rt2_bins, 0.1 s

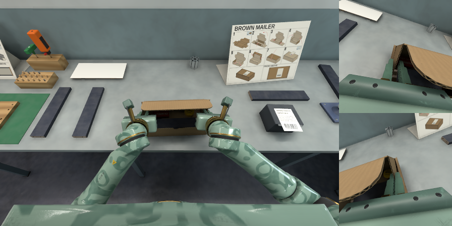R 459 -149 126, 81 -1 -58, -4 -100 -5, 2. L 454 102 122, 81 2 -58, 5 -100 3, 15. Base. Head 0 55. Camera 124 0 605, 57 0 -82, 0 -100 0

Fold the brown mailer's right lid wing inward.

0 128 128 128 128 128 128 223 129 128 129 128 128 128 222 128 128 128 128 128
